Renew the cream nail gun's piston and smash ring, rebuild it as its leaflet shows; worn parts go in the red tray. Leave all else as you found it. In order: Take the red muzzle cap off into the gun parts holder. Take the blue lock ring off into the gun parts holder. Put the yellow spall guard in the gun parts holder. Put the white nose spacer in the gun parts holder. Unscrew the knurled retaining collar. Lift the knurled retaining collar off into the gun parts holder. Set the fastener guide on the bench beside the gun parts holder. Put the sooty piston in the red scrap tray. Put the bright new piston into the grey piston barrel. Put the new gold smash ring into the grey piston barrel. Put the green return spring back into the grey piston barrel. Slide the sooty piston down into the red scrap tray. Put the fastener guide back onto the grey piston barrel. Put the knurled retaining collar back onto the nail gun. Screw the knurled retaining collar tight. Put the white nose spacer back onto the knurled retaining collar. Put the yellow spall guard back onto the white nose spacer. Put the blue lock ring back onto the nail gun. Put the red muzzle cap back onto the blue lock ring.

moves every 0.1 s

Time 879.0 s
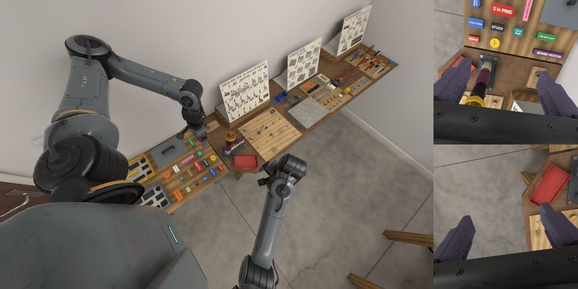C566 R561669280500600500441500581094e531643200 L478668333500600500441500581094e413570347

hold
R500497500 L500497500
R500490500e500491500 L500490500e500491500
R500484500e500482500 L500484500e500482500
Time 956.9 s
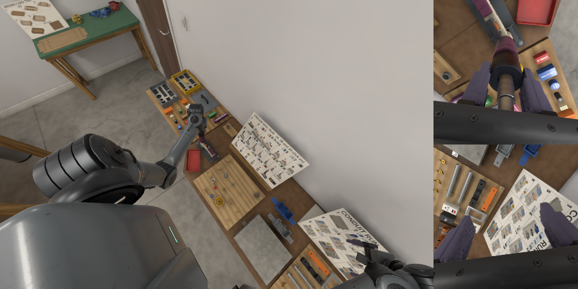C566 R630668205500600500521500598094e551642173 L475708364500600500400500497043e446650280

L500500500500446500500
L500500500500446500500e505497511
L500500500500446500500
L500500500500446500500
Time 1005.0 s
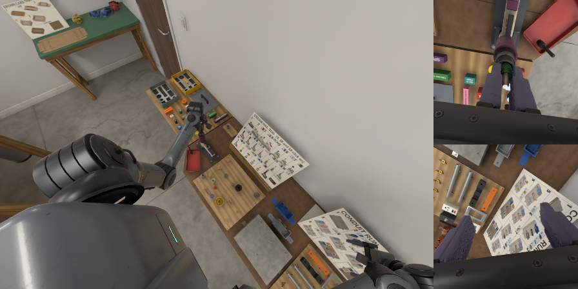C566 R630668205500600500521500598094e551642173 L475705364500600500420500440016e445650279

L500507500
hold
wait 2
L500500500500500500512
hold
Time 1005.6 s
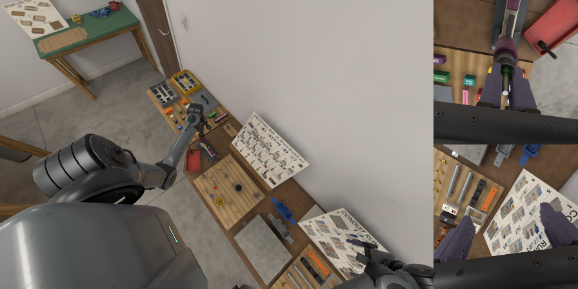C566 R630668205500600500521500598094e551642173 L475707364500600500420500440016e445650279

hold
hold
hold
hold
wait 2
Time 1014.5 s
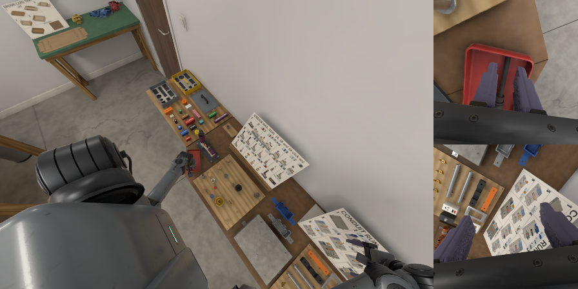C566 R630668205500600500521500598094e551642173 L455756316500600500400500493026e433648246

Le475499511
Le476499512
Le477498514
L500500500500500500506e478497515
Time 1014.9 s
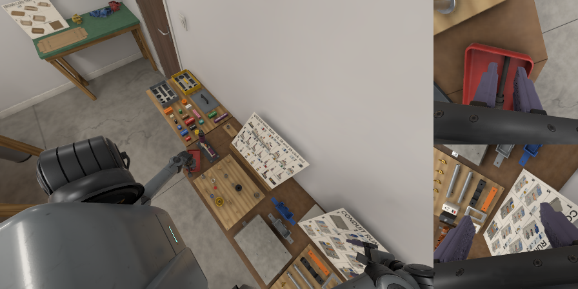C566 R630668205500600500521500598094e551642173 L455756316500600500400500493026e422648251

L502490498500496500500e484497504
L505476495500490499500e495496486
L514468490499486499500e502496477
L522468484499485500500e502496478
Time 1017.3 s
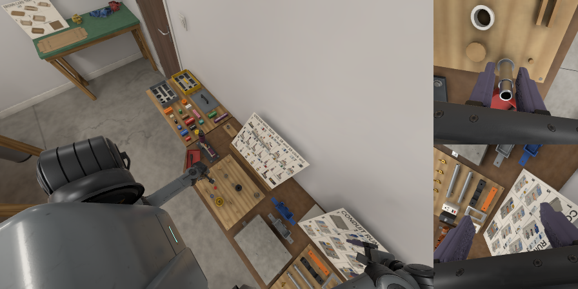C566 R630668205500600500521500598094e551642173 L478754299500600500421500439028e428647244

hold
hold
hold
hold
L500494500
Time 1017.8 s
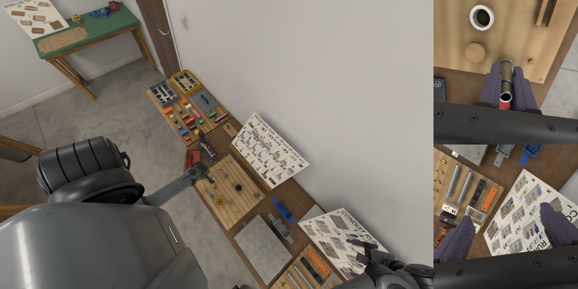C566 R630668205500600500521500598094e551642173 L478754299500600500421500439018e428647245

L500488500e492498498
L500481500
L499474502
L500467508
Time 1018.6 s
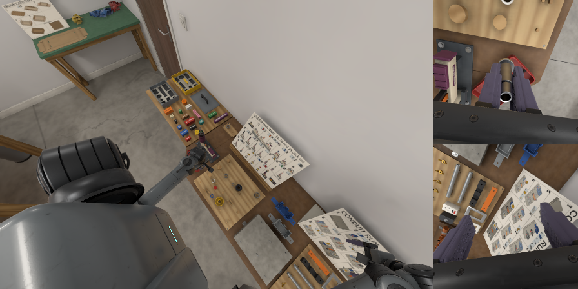C566 R630668205500600500521500598094e551642173 L477729310500600500421500439018e424646242

L499459537
L499459538
L499459538
L498460538
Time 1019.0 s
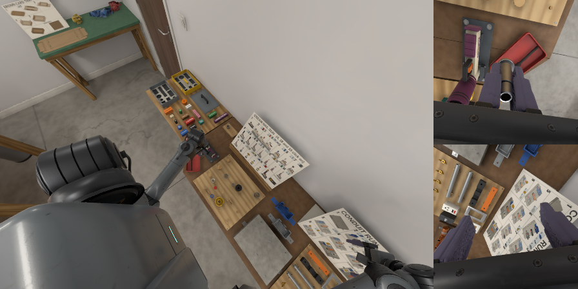C566 R630668205500600500521500598094e551642173 L477708329500600500421500439018e431649249

L498460538
L499459538
L499459538
L498462540
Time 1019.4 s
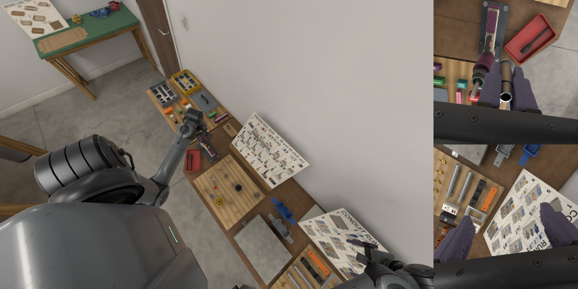C566 R630668205500600500521500598094e551642173 L476690346500600500421500439018e439651262

L498467541e519499539
L499478540
L499491536
L499503525
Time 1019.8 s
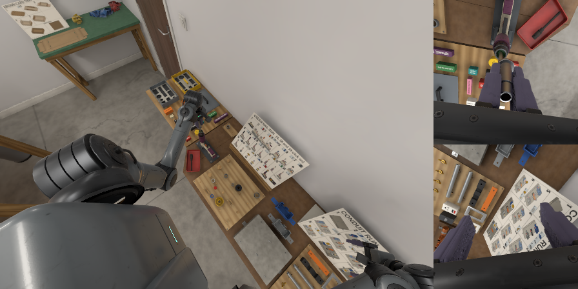C566 R630668205500600500521500598094e551642173 L475683361500600499421499439018e446650278

L500509513
L500508504
hold
hold
L500499500
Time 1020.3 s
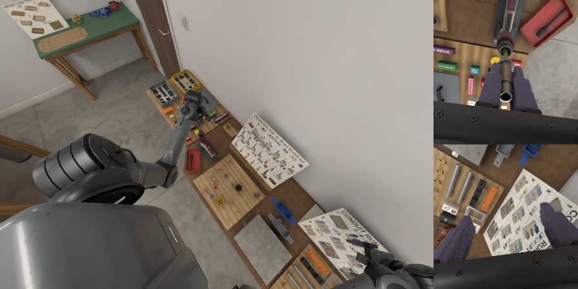C566 R630668205500600500521500598094e551642173 L475685364500600500421500439018e446649281

L500501500
L500506500
L500512500
L500513500
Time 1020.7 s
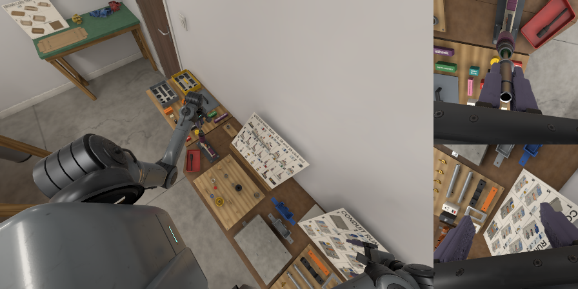C566 R630668205500600500521500598094e551642173 L475689364500600500421500439018e446650280

L500513500
L500518500
L500523500
L500522500
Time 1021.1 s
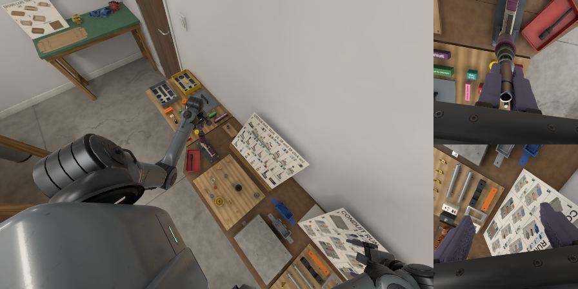C566 R630668205500600500521500598094e551642173 L475698364500600500421500439018e446650279

L500517500
L500511500
L500506500
hold
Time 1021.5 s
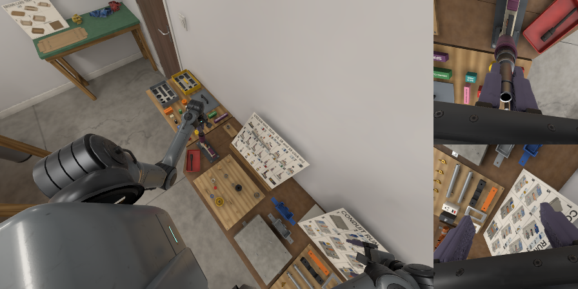C566 R630668205500600500521500598094e551642173 L475702364500600500421500439018e446650279

hold
L500502500500500500516
hold
hold
L499501499
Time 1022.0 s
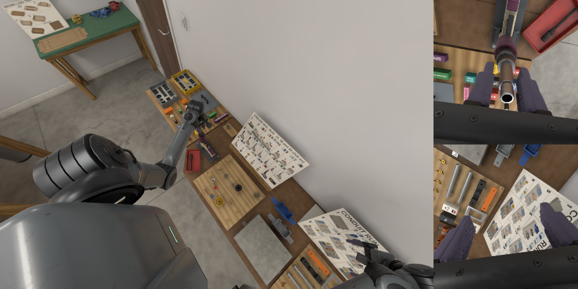C566 R630668205500600500521500598094e551642173 L475702364500600499421500439034e446650279

hold
hold
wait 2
L500495500
L500489500
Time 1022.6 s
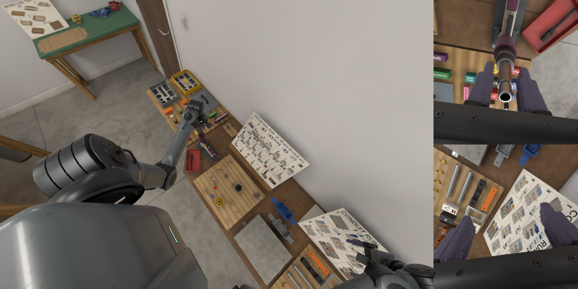C566 R630668205500600500521500598094e551642173 L475701364500600500421500439034e446650279

L500482500
L500477500
L501474501
L501474499500500500522
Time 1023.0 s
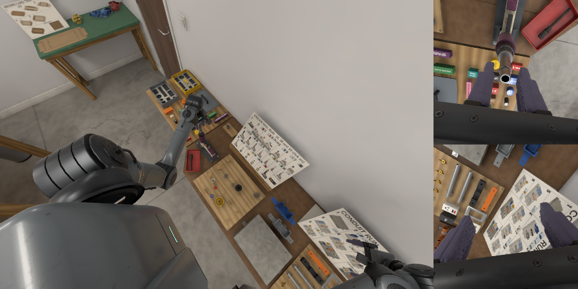C566 R630668205500600500521500598094e551642173 L475692364500600500421500439034e446650280

L505478493
L510485486
L518497476
L525509467
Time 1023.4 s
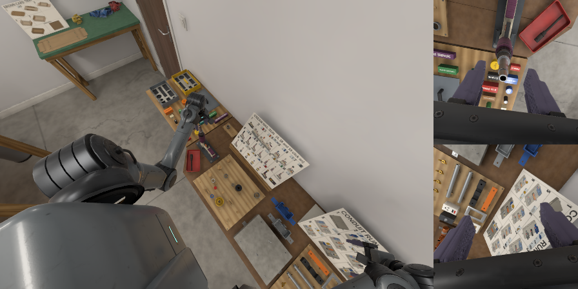C566 R630668205500600500521500598094e551642173 L480685358500600500421500439056e445650277

L528519462
L529524462
L528527463
L528528463
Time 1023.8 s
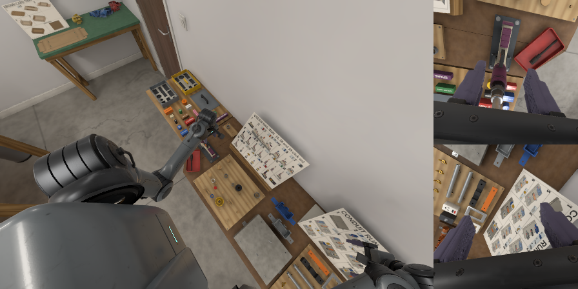C566 R630668205500600500521500598094e551642173 L491694344500600500421500439056e441651268

L528529463
L528528463
L528528463
L528529463
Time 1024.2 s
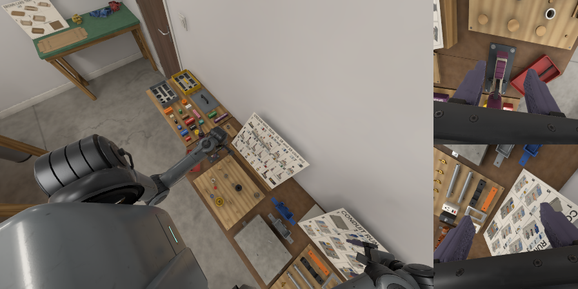C566 R630668205500600500521500598094e551642173 L505708325499600500421500439056e438651264

L528528463
L528528463
L528528463
L528528463
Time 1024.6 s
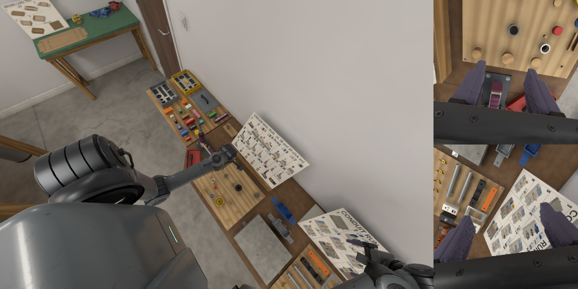C566 R630668205500600500521500598094e551642173 L517721308499600500421499439056e440651264

L528528463e513500501
L528528463e517499501
L527528463
L527529464
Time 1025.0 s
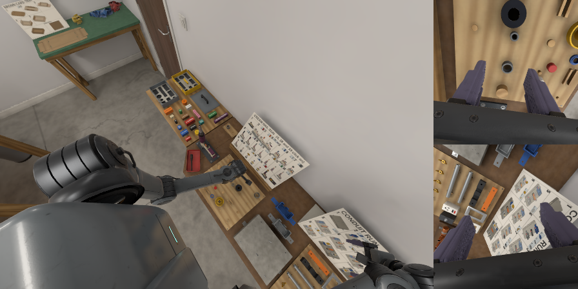C566 R630668205500600500521500598094e551642173 L529734292499600500421499439056e449651264

L524529468
L520528474
L513523483
L506515492
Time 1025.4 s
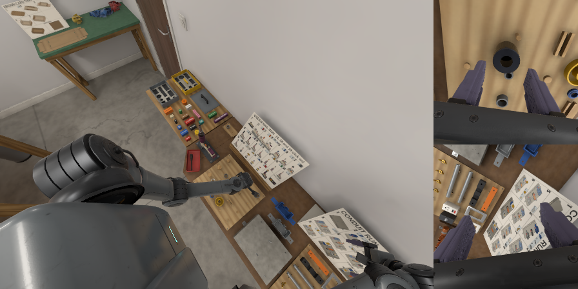C566 R630668205500600500521500598094e551642173 L538745281500600500421499439056e461649262

L501507498
hold
hold
L499508500
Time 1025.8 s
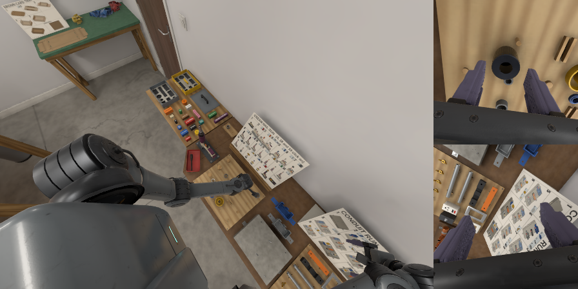C566 R630668205500600500521500598094e551642173 L539748280500600500421500439056e462648262

L499516500
L501517500
L501514500500500500478
L500510500
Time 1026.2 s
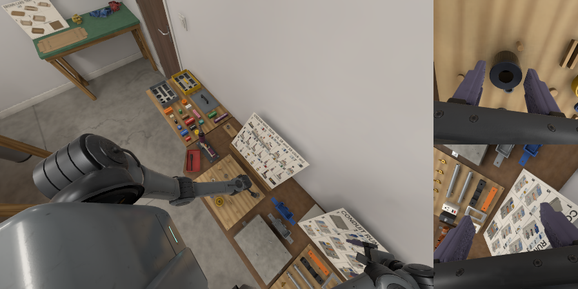C566 R630668205500600500521500598094e551642173 L539754280500600500421500439056e467647263

L500506500
L500503500
hold
hold
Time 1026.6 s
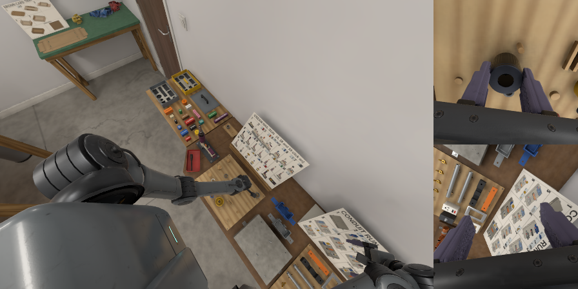C566 R630668205500600500521500598094e551642173 L539756280500600500421500439043e469646264

hold
hold
L500495500
L500488500
L500481500
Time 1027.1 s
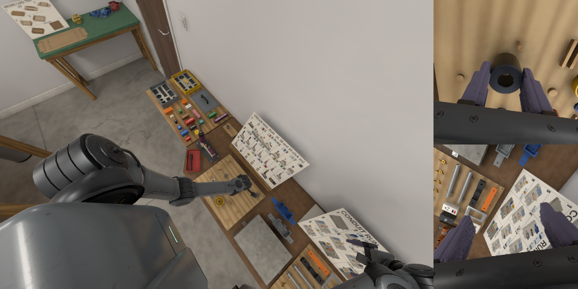C566 R630668205500600500521500598094e551642173 L538753280500600500421500439043e467647263

L499474502500499500500
L494469508500492500500
L489467516500485500500
L481467525500482500500
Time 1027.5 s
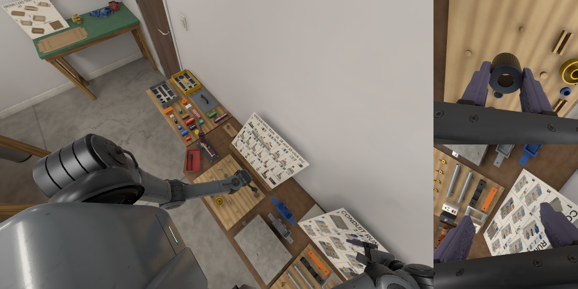C566 R630668205500600500521500598094e551642173 L535739285500600500431500428043e457649260

L476467532500481500500e472505503
L474468535500481501500
L474469536500481501500
L474470536500481500500
